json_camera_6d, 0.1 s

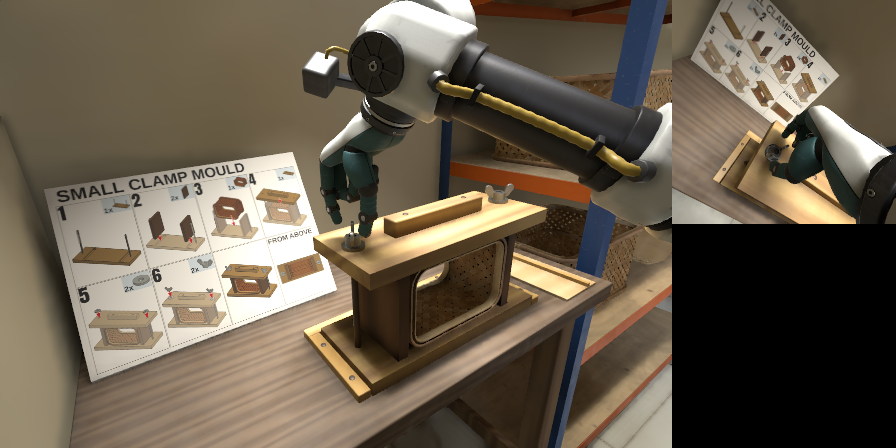R 17 -5 448, 6 93 36, -58 -26 77, 26, tips 15 18 125, 15 75 125, 6 43 73, -10 41 63, -22 40 58. Base. Camera 379, -6 -93 -36
{"arm": {"position": [0.017, -0.005, 0.448], "rotation": [-0.811, 0.255, -0.527, -0.582, -0.257, 0.772], "gripper": 0.026, "thumb": [0.015, 0.018, 0.125], "index": [0.015, 0.075, 0.125], "middle": [0.006, 0.043, 0.073], "ring": [-0.010, 0.041, 0.063], "little": [-0.022, 0.040, 0.058]}, "base": [0.000, 0.000, 0.000]}

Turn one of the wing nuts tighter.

{"arm": {"position": [0.024, -0.025, 0.442], "rotation": [-0.740, 0.282, -0.611, -0.670, -0.226, 0.707], "gripper": 0.026, "thumb": [0.015, 0.019, 0.125], "index": [0.015, 0.075, 0.125], "middle": [0.006, 0.043, 0.074], "ring": [-0.010, 0.041, 0.065], "little": [-0.022, 0.040, 0.059]}, "base": [0.000, 0.000, 0.000]}
